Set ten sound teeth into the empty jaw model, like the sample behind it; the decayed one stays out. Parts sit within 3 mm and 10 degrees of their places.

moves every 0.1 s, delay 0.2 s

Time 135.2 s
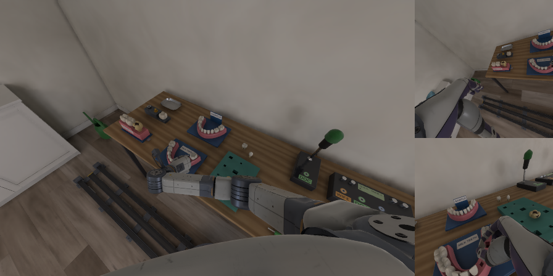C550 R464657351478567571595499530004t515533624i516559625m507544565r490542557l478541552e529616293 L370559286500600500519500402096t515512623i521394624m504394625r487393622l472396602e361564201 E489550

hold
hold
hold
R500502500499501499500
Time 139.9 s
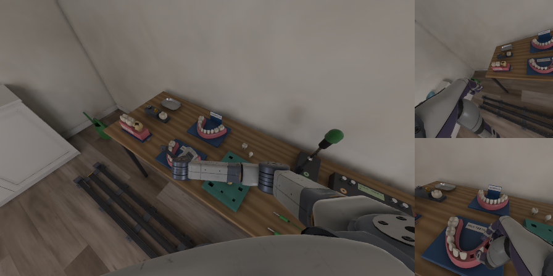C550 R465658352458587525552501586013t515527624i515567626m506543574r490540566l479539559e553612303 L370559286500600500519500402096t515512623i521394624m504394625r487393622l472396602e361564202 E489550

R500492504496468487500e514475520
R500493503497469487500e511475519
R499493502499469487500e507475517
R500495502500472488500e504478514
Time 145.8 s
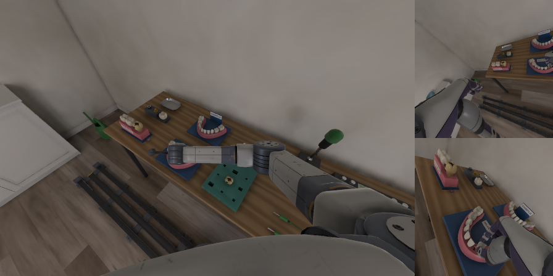C550 R458660352486599499498500600002t515534624i516557626m507546563r490542556l478542551e548599314 L370559286500600500519500402096t515512623i521394624m504394625r487393622l472396602e361564202 E489550

R500510500
R499509500
R500507500
R500505500
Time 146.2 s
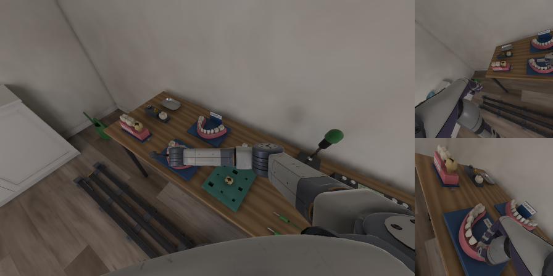C550 R458664351486599499498500600002t515534624i516557626m507546563r490542556l478542551e547600313 L370559286500600500519500402096t515512623i521394624m504394625r487393622l472396602e361564201 E489550

hold
R500501500
hold
hold
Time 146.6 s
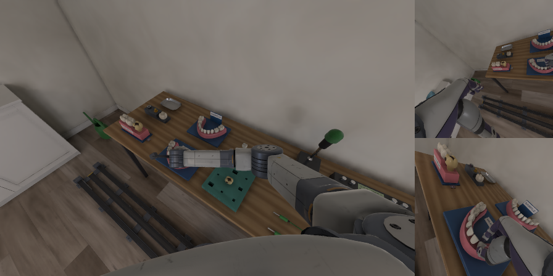C550 R458666351486599499498500600002t515534624i516557626m507546563r490542556l478542551e546601312 L370559286500600500519500402096t515512623i521394624m504394625r487393622l472396602e361564201 E489550

Rt501508498i501492498
Rt501500500i500499500
Rt500498500i500502500
Rt500496500i500504500
hold
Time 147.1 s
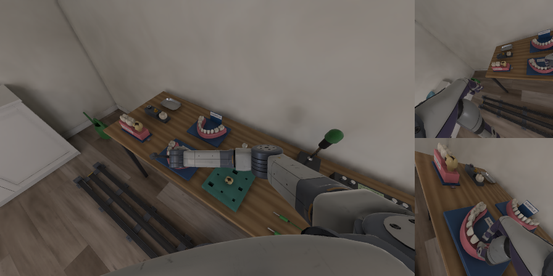C550 R458666351486599499498500600003t515534624i516558626m507546563r490542556l478542551e546601312 L370559286500600500519500402096t515512623i521394624m504394625r487393622l472396602e361564202 E489550

hold
Rt500500499i499502500m500498503r500500503l501498502
Rt500501500i499501499m500499504r500499504l500499502
Rm500499507r500498508l500499504
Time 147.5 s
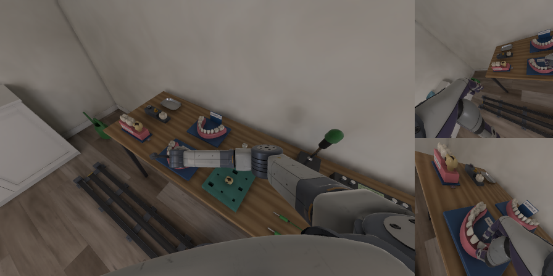C550 R458666351486599499498500600009t515530624i516562626m507546563r490542556l478542551e546601312 L370559286500600500519500402096t515512623i521394624m504394625r487393622l472396602e361564201 E489550

Rm500500504l500499503
Rl501498505
Rm499500502r500500502
Rr500500502l501499503
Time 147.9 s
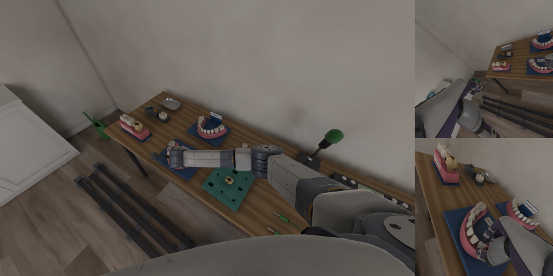C550 R458666351486599499498500600008t515531624i515563625m507544569r490540563l478541555e546601312 L370559286500600500519500402096t515512623i521394624m504394625r487393622l472396602e361564202 E489550

Rm500500502
Rm500500502l500500502
R500499500t500494500i500506500m500500502l500500501
R500495500t500490500i500509500m500500502
R501489501m500500502
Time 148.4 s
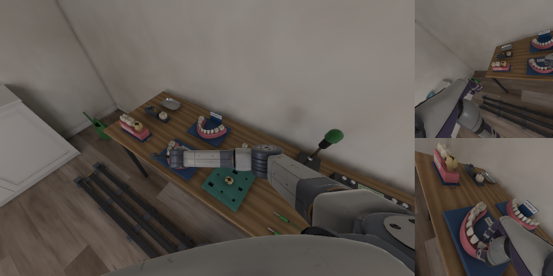C550 R458666351486599499498500600008t515531624i515563625m506544572r490540566l479539559e546601312 L370559286500600500519500402096t515512623i521394624m504394625r487393622l472396602e361564202 E489550

R508484503500503499500e506492507
R519482507500507497500
R535484513499511496500
R550488519499513495500
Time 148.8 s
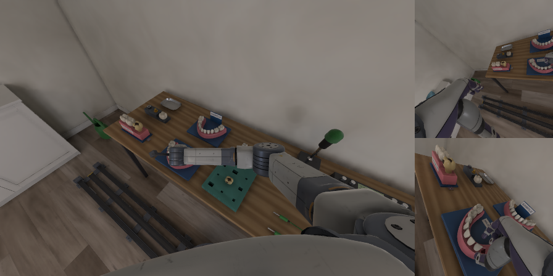C550 R460662352486599500501500600021t515522624i515572625m506544574r490540566l478539560e548600313 L370559286500600500519500402096t515512623i521394624m504394625r487393622l472396602e361564202 E489550

R560493521499514494500e534491504
R562495522499514494500e535490503
R562496523499513494500e534490502
R562497523499513495500e534491500
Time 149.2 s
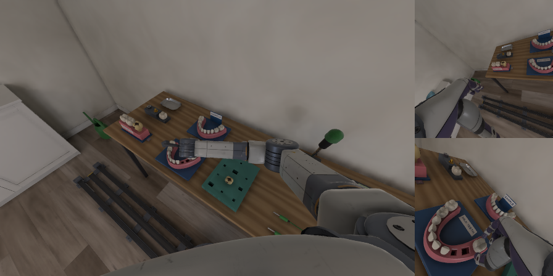C550 R479658359493600501518501598022t515521624i515572625m506544574r490540566l478539560e557597315 L370559286500600500519500402096t515512623i521394624m504394625r487393622l472396602e361564202 E489550

R561498523499512495500
R563499524498513495500
R562501523498512495500
R562502523498512495500e525490497
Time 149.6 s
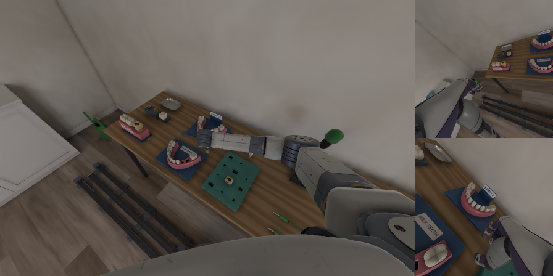C550 R503657368500600500534500594022t515521624i515572625m506544574r490540566l478539560e571593315 L370559286500600500519500402096t515512623i521394624m504394625r487393622l472396602e361564202 E489550

R562503523498512495500e523489497
R562502524498513495500e520490498
R561505523497513496500e517493497
R559506522497512496500e513494497
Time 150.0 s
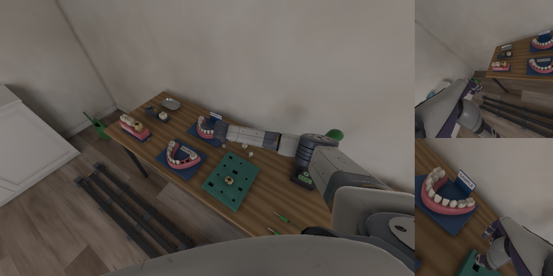C550 R527657377506600496549500587022t515521624i515572625m506544574r490540566l478539560e581590314 L370559286500600500519500402096t515512623i521394624m504394625r487393622l472396602e361564201 E489550

R550507518498510496500e508496498
R539507514498508497500
R523505508499505498500
R510502504
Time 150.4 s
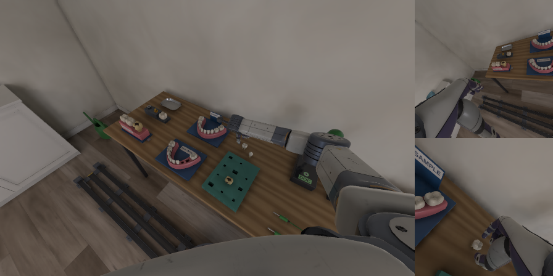C550 R549660384510599492562500579022t515521624i515572625m506544574r490540566l478539560e586588313 L370559286500600500519500402096t515512623i521394624m504394625r487393622l472396602e361564201 E489550

hold
hold
R500500500
hold
hold
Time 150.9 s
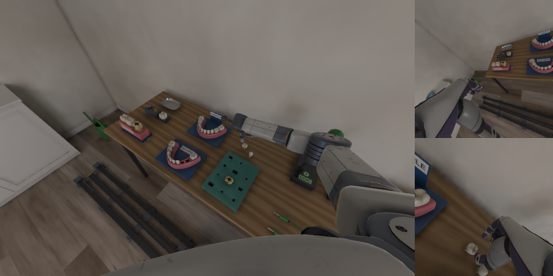C550 R553661386511599491564500577022t515521624i515572625m506544574r490540566l478539560e587588313 L370559286500600500519500402096t515512623i521394624m504394625r487393622l472396602e361564202 E489550

R501509499
R503519497500499500500
R503527496
R503527497501499500500
R501522499
R501516499
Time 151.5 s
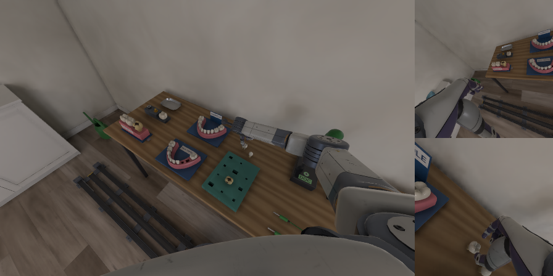C550 R554666385511599491563500577022t515521624i515572625m506544574r490540566l478539560e586590312 L370559286500600500519500402096t515512623i521394624m504394625r487393622l472396602e361564202 E489550

R500508500
hold
hold
Rt500506500i500495500
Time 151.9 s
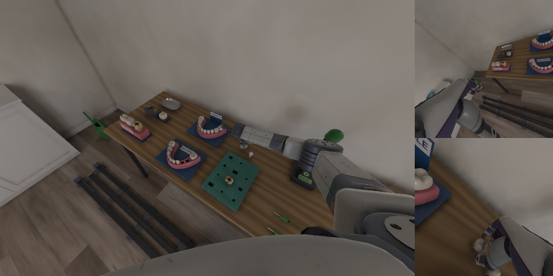C550 R554673385511599492563500578022t515521624i515572625m506544574r490540566l478539560e584593311 L370559286500600500519500402096t515512623i521394624m504394625r487393622l472396602e361564202 E489550

hold
Ri500495500
Rt500505500i500495500
Rt500504500i500495500
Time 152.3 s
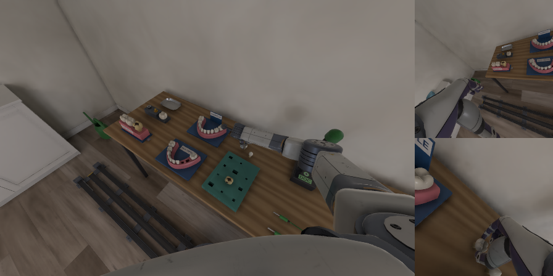C550 R554673385511599492563500578015t515526624i515568625m506544574r490540566l478539560e584593311 L370559286500600500519500402096t515512623i521394624m504394625r487393622l472396602e361564202 E489550

Rt500504500i500495500
Rt500505499i500495499r500500499
Rt501511497i502489497m500500497r500500497l501501498
Rt501516495i502484495
Ri502485495m500500497r500500497l501500497
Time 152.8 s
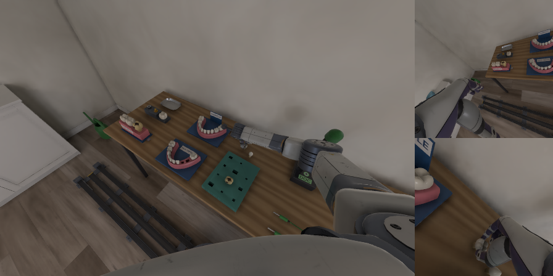C550 R554673385511599492563500578012t515528625i515565626m506544574r490540566l478539560e584593311 L370559286500600500519500402096t515512623i521394624m504394625r487393622l472396602e361564202 E489550

Rt501517495i502483494m500500497r500500497l501500498
Rm500500497l500500498
Rm500500497r500500497l500500498
hold
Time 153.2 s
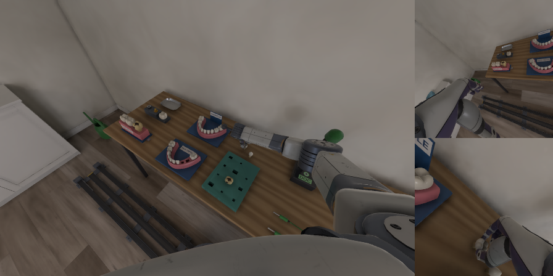C550 R554673385511599492563500578010t515529624i515564625m506544570r490540562l479539556e584593311 L370559286500600500519500402096t515512623i521394624m504394625r487393622l472396602e361564202 E489550

R500496500i503484495m500500497r500501497l500501498
R500491500500499500500
R496479499500497500500m500500497r500501498l500501498e510488502
R488466496500492500500
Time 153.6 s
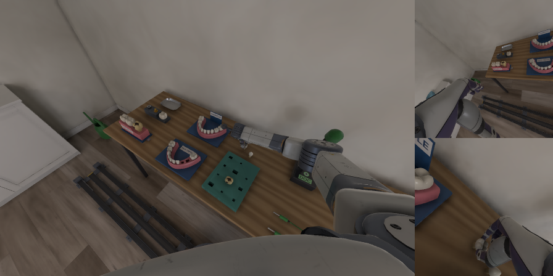C550 R554672385511599492563500578010t515529624i515564625m507544567r490540559l478540554e584593311 L370559286500600500519500402096t515512623i521394624m504394625r487393622l472396602e361564201 E489550

R476456491500487500500m500501498r500501498l500501498
R462455486500483500500
R450460482500480500500
R443468480499479500500t502517495m500500499r500501499e495490508
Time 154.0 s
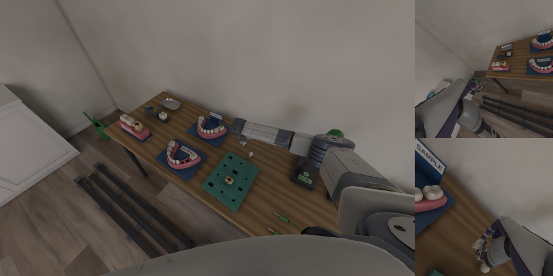C550 R548660383512599493553499585010t515529624i516564625m507544564r490541557l478541552e589588311 L370559286500600500519500402096t515512623i521394624m504394625r487393622l472396602e361564201 E489550

R439476478499478500500e488493510
R437482478499478501500e482496511
R436487477500478501500e477501510
R435491476500478501500e473503510
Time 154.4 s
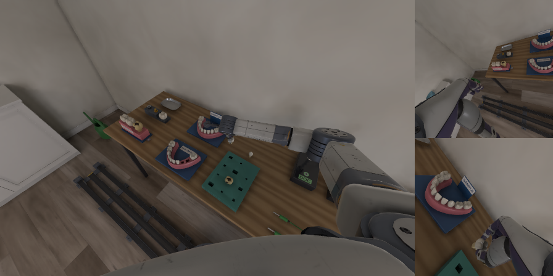C550 R527648375513599497527499596010t515529624i516564625m507545563r490542556l478542551e588584314 L370559286500600500519500402096t515512623i521394624m504394625r487393622l472396602e361564201 E489550

R434495476500477500500e469504510
R434500476500477500500e466505509
R434505477500477500500e464506508
R436510477500477501500e464507505
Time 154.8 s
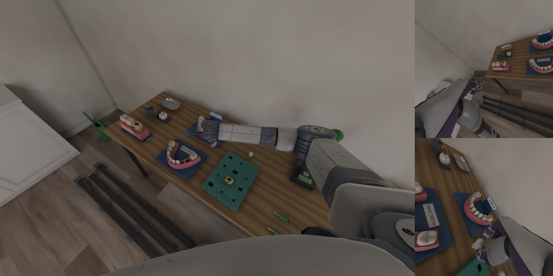C550 R502645366514599501498500600010t515529624i516564625m507545563r490542556l478542551e578585318 L370559286500600500519500402096t515512623i521394624m504394625r487393622l472396602e361564202 E489550

R441517479500477501500e466509502
R449524481500478501500e470510499
R463526486500482501500
R480522492500489501500
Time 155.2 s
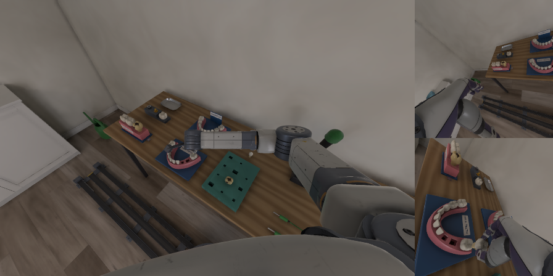C550 R478649358512599505468499595010t515529624i516564625m507545563r490542556l478542551e564587320 L370559286500600500519500402096t515512623i521394624m504394625r487393622l472396602e361564202 E489550

R494515498500495500500
R500509500
R500504500
hold
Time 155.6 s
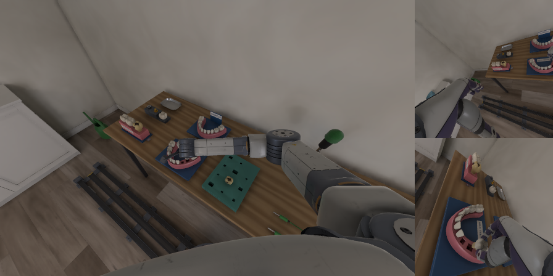C550 R470657355512599506455500589010t515529624i516564625m507545563r490542556l478542551e557591319 L370559286500600500519500402096t515512623i521394624m504394625r487393622l472396602e361564201 E489550

Rt503517495r500501500
hold
hold
R500502501
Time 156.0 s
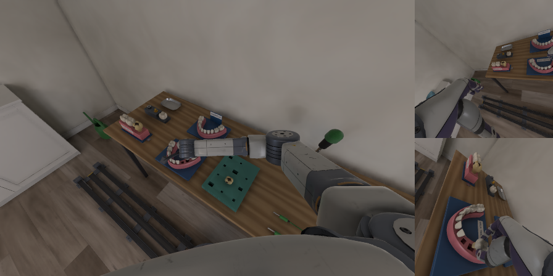C550 R470657355511599506455500589010t515529624i516564625m507545563r490543556l478542551e557591319 L370559286500600500519500402096t515512623i521394624m504394625r487393622l472396602e361564202 E489550

R500505501501501499500
R499508500
R499510500
R500511500
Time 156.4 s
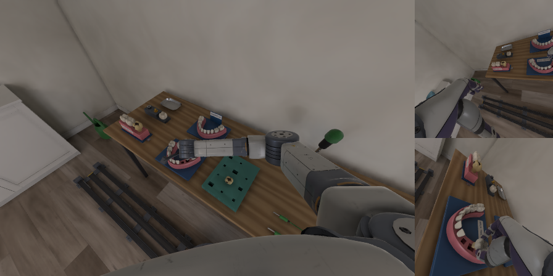C550 R470659355512599507456499590010t516529624i516564625m507545563r490543556l478542551e557592319 L370559286500600500519500402096t515512623i521394624m504394625r487393622l472396602e361564201 E489550

R501512500
R500511500
R500511500
R500509500
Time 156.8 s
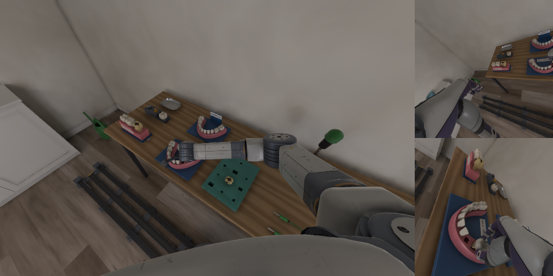C550 R470663355512599507456499590010t516529624i516564625m507545563r490543556l478542551e556594318 L370559286500600500519500402096t515512623i521394624m504394625r487393622l472396602e361564201 E489550

R500507500
R500505500
hold
hold
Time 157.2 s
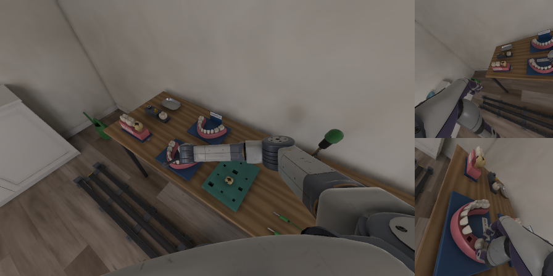C550 R470666355512599507456499590010t516529624i516564625m507545563r490543556l478542551e555595317 L370559286500600500519500402096t515512623i521394624m504394625r487393622l472396602e361564202 E489550

hold
hold
Rt501509498i501492498
Rt501500500i500499500
Rt500498500i500502500
R500501501t500496500i500504500
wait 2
Rm500499503r500499502l500499502
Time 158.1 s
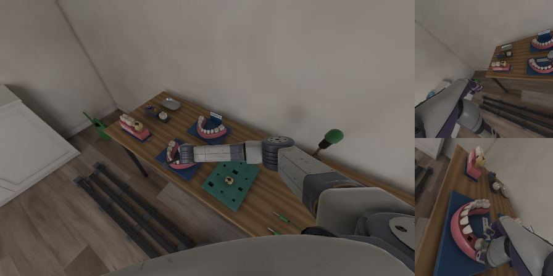C550 R470667355512599507456499590015t516526625i516567626m507545563r490543556l478542551e555596316 L370559286500600500519500402096t515512623i521394624m504394625r487393622l472396602e361564202 E489550

Rm500499507r500497504l501498503
Rm500499509r500498506l501498506
Ri499500500r500499504l500500504
Rt499500500m500500502r500500502l500500502
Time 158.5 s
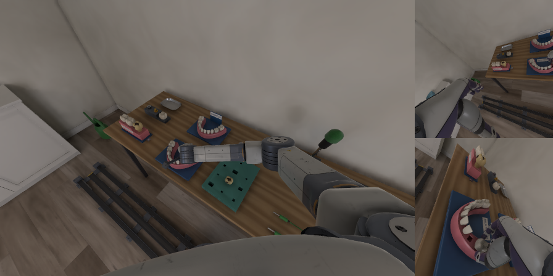C550 R470667355512599507456499590017t516525625i516569626m507543567r490541559l478540553e555596316 L370559286500600500519500402096t515512623i521394624m504394625r487393622l472396602e361564202 E489550

Rm500500502r500500502l500500502
Rm499500502
R500499500r500500502
R500494500m500500502r500500502l500500501
R501489500r500500502e502493505
R508483502501505499500r500500502l501500501
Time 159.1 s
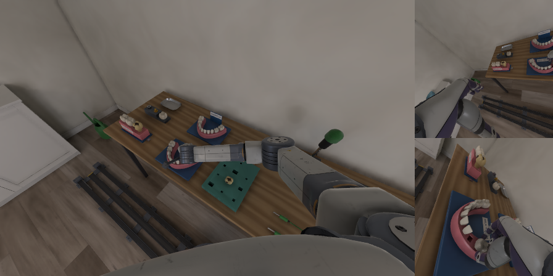C550 R470667355512599507456499590017t515524625i515569626m506543573r490540564l478540558e555596316 L370559286500600500519500402096t515512623i521394624m504394625r487393622l472396602e361564202 E489550

R519482504501511497500
R537484508501518496500
R552488510501522495500e525494500
R563491513501524495500e530494499
